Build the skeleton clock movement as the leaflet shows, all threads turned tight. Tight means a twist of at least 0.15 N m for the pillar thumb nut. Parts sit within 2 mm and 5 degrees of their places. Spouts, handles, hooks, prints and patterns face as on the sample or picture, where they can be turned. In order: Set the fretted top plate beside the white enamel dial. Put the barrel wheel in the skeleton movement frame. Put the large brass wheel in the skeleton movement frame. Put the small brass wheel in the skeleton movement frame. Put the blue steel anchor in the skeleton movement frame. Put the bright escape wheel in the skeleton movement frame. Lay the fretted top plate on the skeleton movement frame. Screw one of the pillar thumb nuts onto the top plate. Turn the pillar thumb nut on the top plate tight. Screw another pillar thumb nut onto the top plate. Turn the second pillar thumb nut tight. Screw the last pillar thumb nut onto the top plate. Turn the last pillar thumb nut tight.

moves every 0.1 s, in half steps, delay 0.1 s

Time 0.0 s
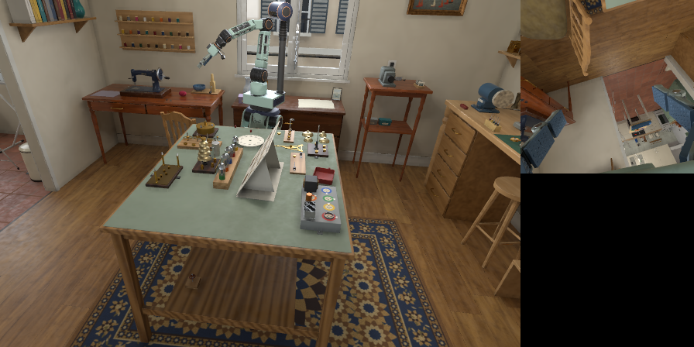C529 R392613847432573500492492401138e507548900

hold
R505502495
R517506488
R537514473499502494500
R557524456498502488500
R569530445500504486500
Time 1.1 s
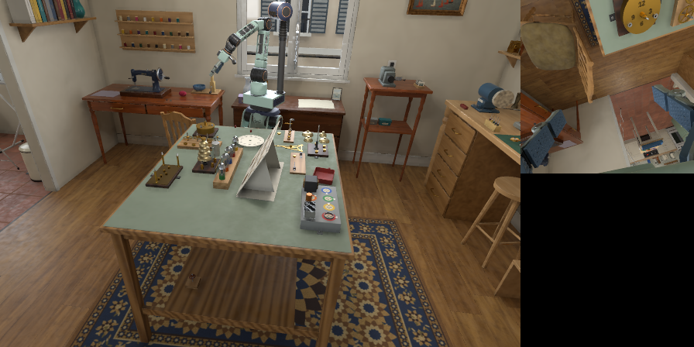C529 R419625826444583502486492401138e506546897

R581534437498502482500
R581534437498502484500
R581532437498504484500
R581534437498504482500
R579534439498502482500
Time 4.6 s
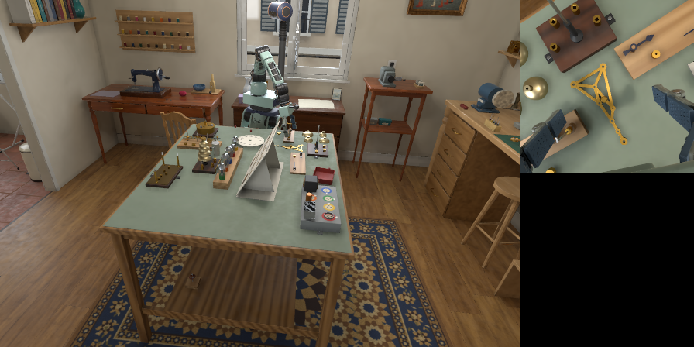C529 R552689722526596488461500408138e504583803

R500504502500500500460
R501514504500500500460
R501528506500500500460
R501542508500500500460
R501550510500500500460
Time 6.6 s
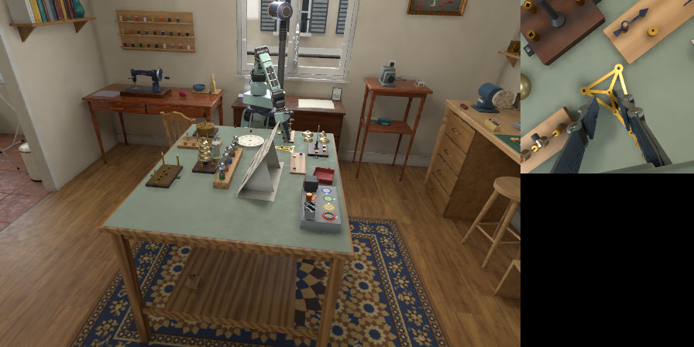C529 R545699724525596485450500414034e503584803

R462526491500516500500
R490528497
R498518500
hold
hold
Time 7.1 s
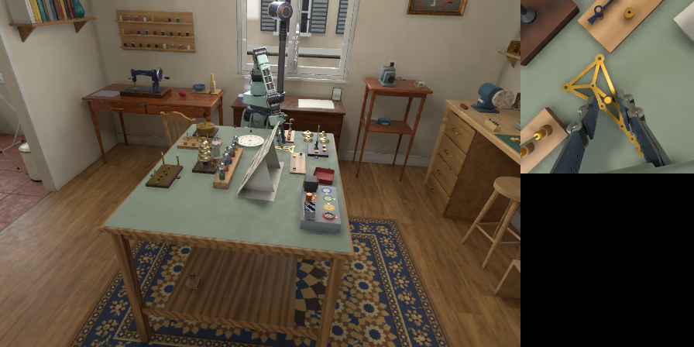C529 R538705722524595483442500419034e500585802

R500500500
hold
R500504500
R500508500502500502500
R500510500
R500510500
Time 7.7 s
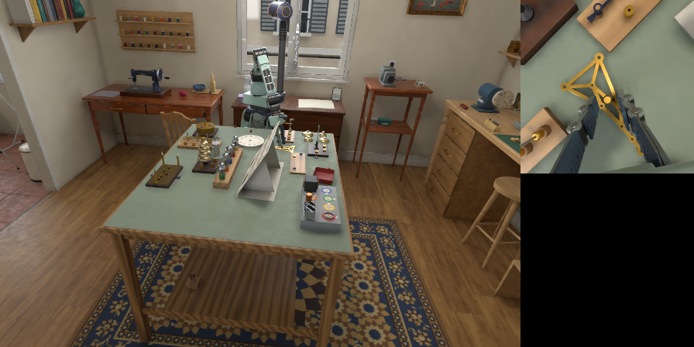C529 R538706722523596483442500419034e500586801

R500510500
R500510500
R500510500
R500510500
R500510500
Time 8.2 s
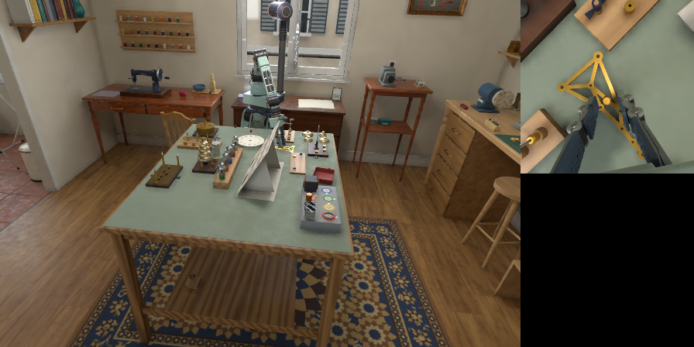C529 R538708722523596483442500419034e501588800

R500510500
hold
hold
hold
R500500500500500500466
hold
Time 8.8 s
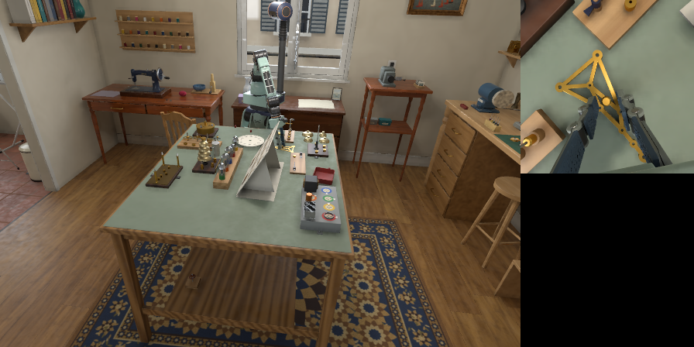C529 R538710722523596483442500419034e501589799

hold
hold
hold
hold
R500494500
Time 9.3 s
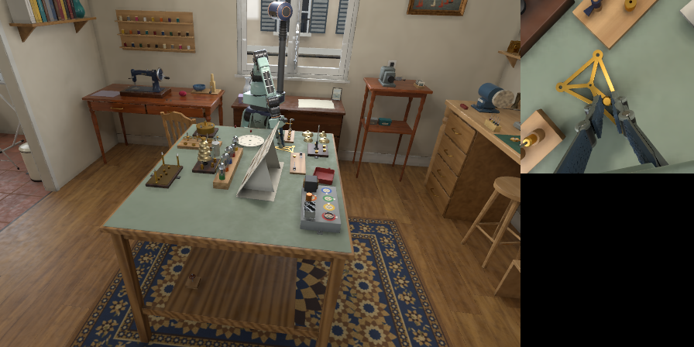C529 R538710722523596483442500419015e501589799

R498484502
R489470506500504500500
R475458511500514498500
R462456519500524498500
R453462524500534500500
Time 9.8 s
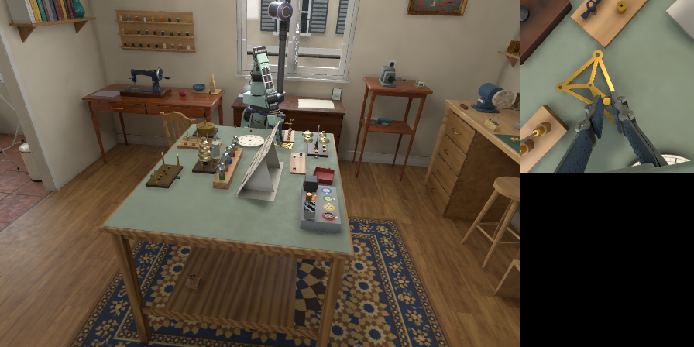C529 R535703724523596481436500423015e500584803

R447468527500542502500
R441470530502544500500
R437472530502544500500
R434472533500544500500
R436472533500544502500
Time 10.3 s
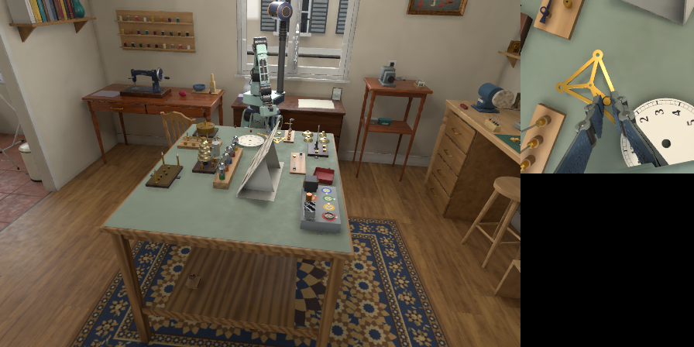C529 R519695732514596474411501454015e499570814

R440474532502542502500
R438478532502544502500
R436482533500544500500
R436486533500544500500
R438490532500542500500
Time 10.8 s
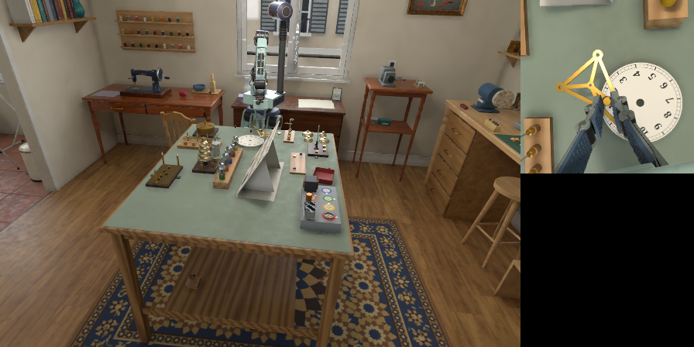C529 R501689741502596471400501494015e502562824

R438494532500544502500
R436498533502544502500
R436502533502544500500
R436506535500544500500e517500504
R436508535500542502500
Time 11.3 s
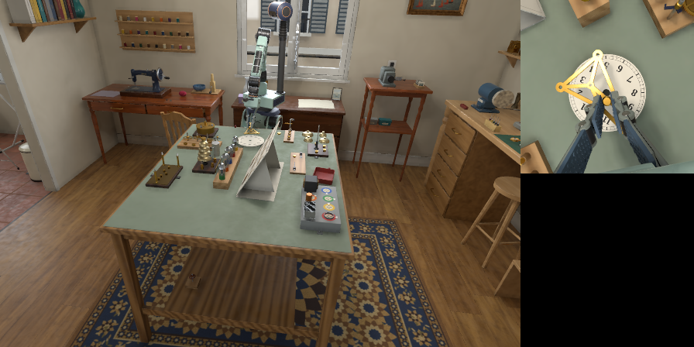C529 R484688750491596473407501536015e505559829

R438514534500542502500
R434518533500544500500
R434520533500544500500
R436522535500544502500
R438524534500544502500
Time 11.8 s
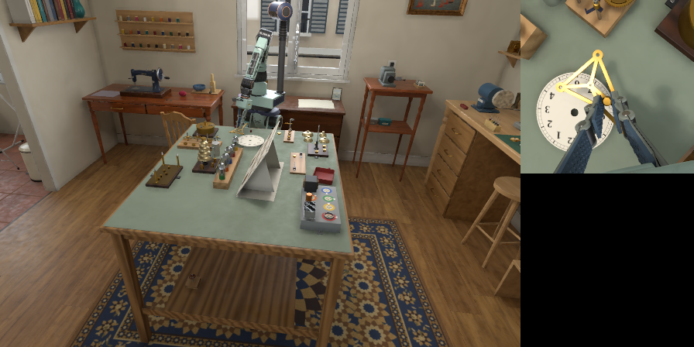C529 R466693759480596479429501570015e507560827

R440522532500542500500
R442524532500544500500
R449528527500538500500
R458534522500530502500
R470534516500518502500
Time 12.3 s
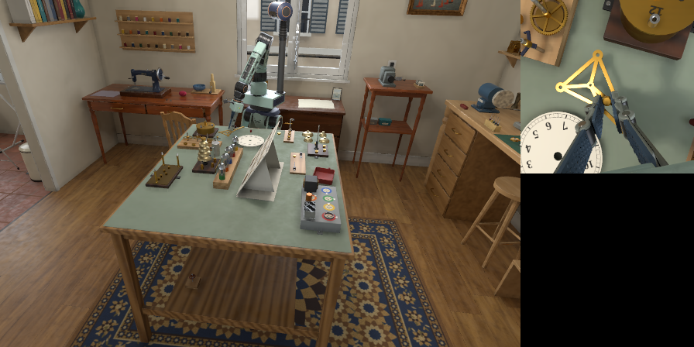C529 R451700768474596489461500592015e507566819

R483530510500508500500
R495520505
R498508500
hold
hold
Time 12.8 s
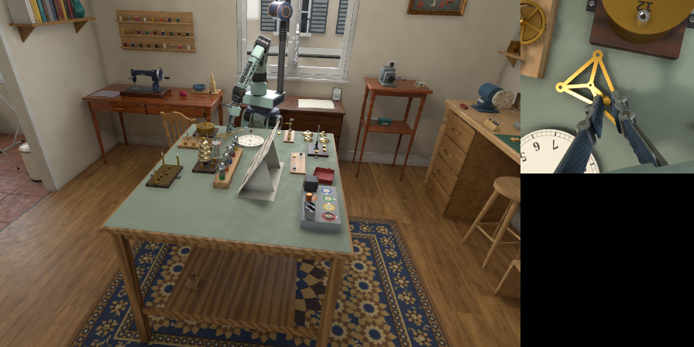C529 R447706769473596490467500594015e504570814

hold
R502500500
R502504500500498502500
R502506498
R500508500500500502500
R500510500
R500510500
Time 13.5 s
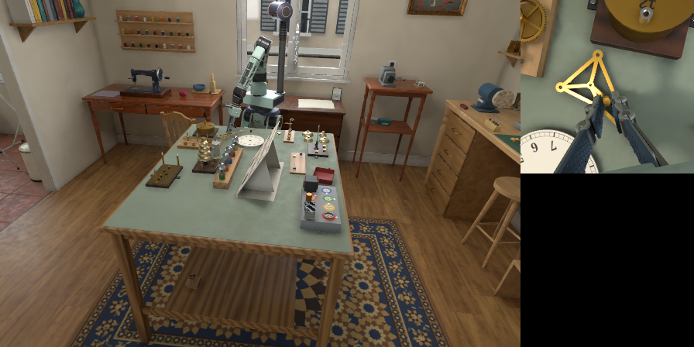C529 R447708769472596490466500594015e505571813

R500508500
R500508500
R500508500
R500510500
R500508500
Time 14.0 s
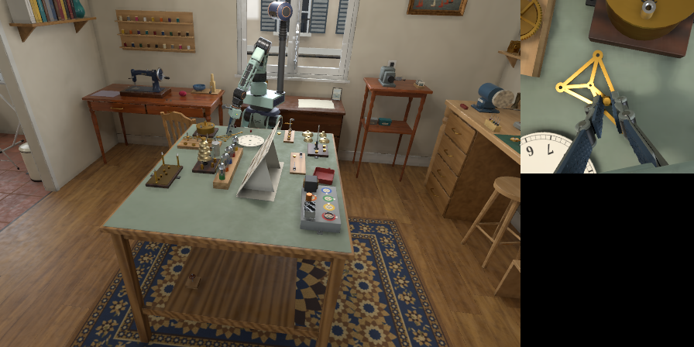C529 R447710769472596490466500594015e505573812

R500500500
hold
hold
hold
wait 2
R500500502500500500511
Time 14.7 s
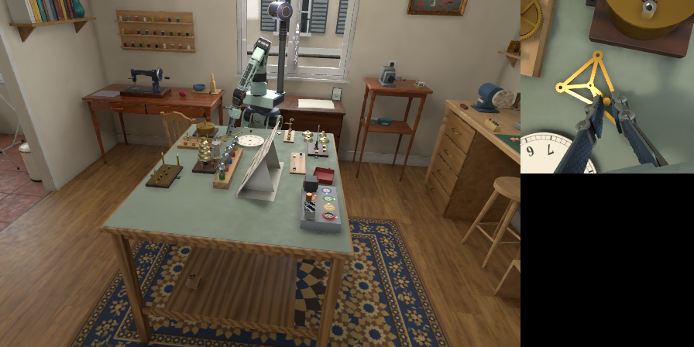C529 R447710769472596490466500594015e504573812

hold
hold
hold
R500498500
R500488500
R500472502500500500514
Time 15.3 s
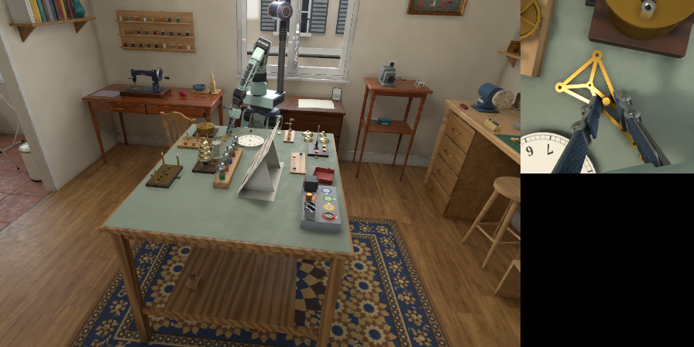C529 R447710769472596490466500594026e504572812

R501448504500498500500
R501426508500494500500
R500412516498482502500
R499408522499472504500
R499406524499470506500
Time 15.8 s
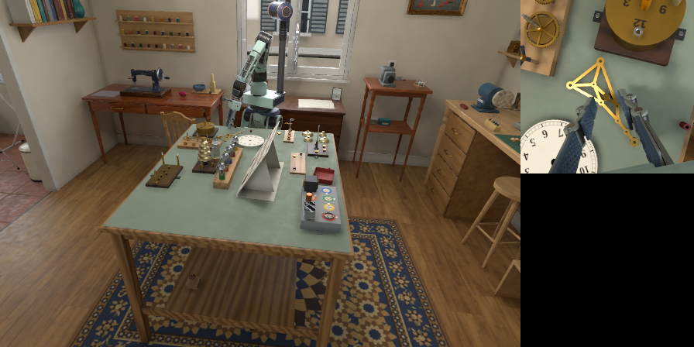C529 R448694771472595487459500591040e506562824

R499406524497470506500
R499406526497470504500
R499406526499470504500
R499406526499470504500
R499406526497468504500
